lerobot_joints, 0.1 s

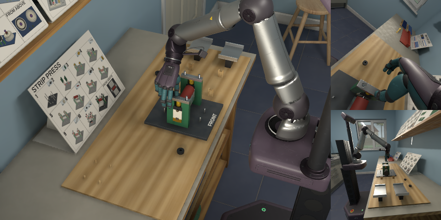R joints 5 27 -10 99 -137 -72 56, 476 15 171, -1 -1 -100, 0 100 -1, 59, tips 20 6 124, 24 80 125, 7 80 125, -10 40 66, -22 39 59. Torso joints 654. Base. Camera 14 1203 1237, 28 -70 -66, -93 -38 0
{"j1.pos": 4.7, "j2.pos": 27.1, "j3.pos": -10.2, "j4.pos": 98.7, "j5.pos": -137.5, "j6.pos": -71.7, "j7.pos": 55.5, "grip.pos": 61, "thumb_x.pos": 20.3, "thumb_y.pos": 6.1, "thumb_z.pos": 124.4, "index_x.pos": 24.0, "index_y.pos": 79.9, "index_z.pos": 125.2, "middle_x.pos": 6.5, "middle_y.pos": 80.1, "middle_z.pos": 125.2, "ring_x.pos": -10.2, "ring_y.pos": 40.2, "ring_z.pos": 66.2, "little_x.pos": -21.7, "little_y.pos": 38.8, "little_z.pos": 59.4, "t1.pos": 654.4, "forward.pos": 0.0, "left.pos": 0.0, "turn_left.pos": 0.0}

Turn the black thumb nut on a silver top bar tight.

{"j1.pos": 3.7, "j2.pos": 28.5, "j3.pos": -9.8, "j4.pos": 96.5, "j5.pos": -137.1, "j6.pos": -71.6, "j7.pos": 57.0, "grip.pos": 52, "thumb_x.pos": 16.3, "thumb_y.pos": 15.1, "thumb_z.pos": 124.4, "index_x.pos": 23.9, "index_y.pos": 80.7, "index_z.pos": 125.8, "middle_x.pos": 6.5, "middle_y.pos": 79.8, "middle_z.pos": 125.3, "ring_x.pos": -10.2, "ring_y.pos": 40.1, "ring_z.pos": 66.2, "little_x.pos": -21.4, "little_y.pos": 38.7, "little_z.pos": 59.3, "t1.pos": 654.4, "forward.pos": -0.1, "left.pos": 0.0, "turn_left.pos": 0.0}
